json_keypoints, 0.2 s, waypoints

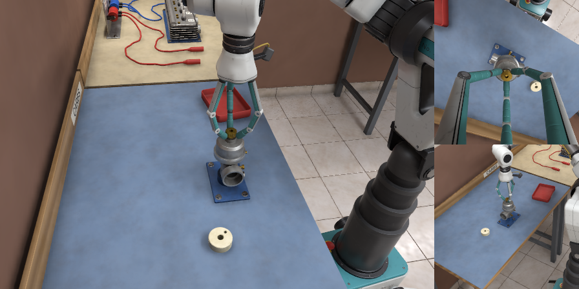R 495 -84 166, 0 0 -100, 18 98 0, 23, tips 0 -18 200, 15 9 200, -16 9 200. Camera 711 479 647, -23 -72 -66, -96 28 4
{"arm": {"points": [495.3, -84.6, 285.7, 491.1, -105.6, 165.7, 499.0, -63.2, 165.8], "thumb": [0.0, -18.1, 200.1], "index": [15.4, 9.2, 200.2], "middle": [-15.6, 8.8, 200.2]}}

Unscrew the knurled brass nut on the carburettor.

{"arm": {"points": [495.0, -84.8, 285.1, 495.7, -98.6, 165.1, 495.4, -71.5, 165.1], "thumb": [0.0, -11.7, 197.6], "index": [8.0, 4.7, 197.2], "middle": [-7.1, 4.2, 197.2]}}
